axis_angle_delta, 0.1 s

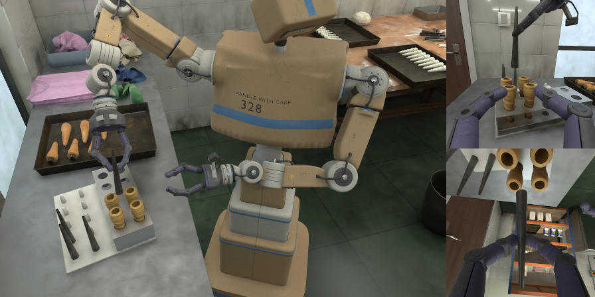R 461 -362 272, 64 36 -68, -53 85 -5, 7, tips 0 -11 146, 0 13 146. L 391 -242 175, 44 -90 2, -90 -44 7, 38, tips 0 27 146, 0 -27 147. Base. Camera 1025 70 863, -75 -19 -63, -24 97 0

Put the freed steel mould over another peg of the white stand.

right position: 2.2 -3.9 -1.5; rotation: 0.15 -0.05 -0.99 14.3; gripper: 0.0; thumb: 0.0 0.6 -0.3; index: 0.0 -0.9 -0.3
left position: -0.7 1.5 0.1; rotation: -0.75 -0.40 -0.52 0.2; gripper: 3.8; thumb: 0.0 0.0 0.0; index: 0.0 0.0 0.0
base: 0.0 0.0 0.0
